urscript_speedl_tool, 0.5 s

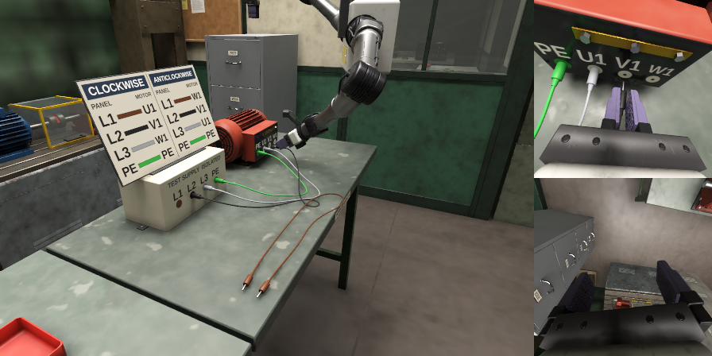R -68 -54 1936, 0 100 0, -12 0 -99, 94. L 58 439 1309, -75 54 38, 45 0 89, 12. Camera 1374, 0 41 91, 100 0 0

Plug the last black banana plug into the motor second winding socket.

speedl(in_tool([0.000, 0.000, 0.000, 0.00, 0.00, 0.00]), a=5) # right
rq_move(0) # right
speedl(in_tool([0.019, 0.000, 0.029, 0.00, 0.00, 0.00]), a=5) # left
rq_move(254) # left
